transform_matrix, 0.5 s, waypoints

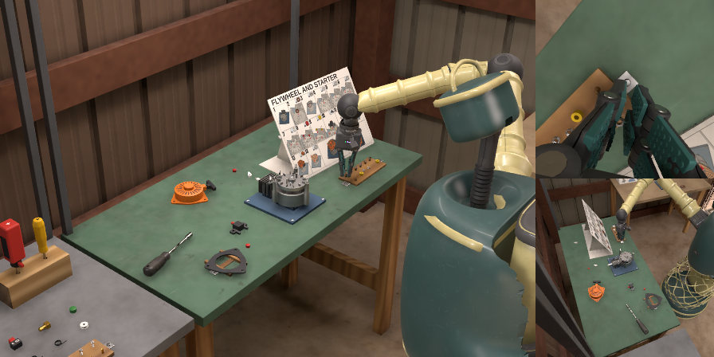R 679 -393 50, 0 1 -100, 86 51 0, 9. Base. Camera -517 1448 1279, 56 -66 -50, -77 -64 0
matrix: -0.506 0.863 0.000 0.679 0.863 0.506 0.006 -0.393 0.006 0.003 -1.000 0.050; gripper: 0.009
base: 0.000 0.000 0.000

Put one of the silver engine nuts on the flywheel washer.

matrix: -0.389 0.921 -0.001 0.691 0.921 0.389 -0.001 -0.332 -0.001 -0.001 -1.000 0.118; gripper: 0.000
